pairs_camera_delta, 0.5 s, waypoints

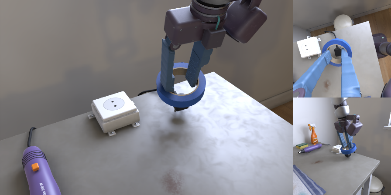R 97 -43 610, -6 60 80, 94 -24 25, 43. Camera 1165, -5 -81 -58

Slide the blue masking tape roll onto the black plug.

position x=+1 y=+17 z=+10 rotation rx=-0.1 ry=+0.0 rz=-0.6 grip=+2
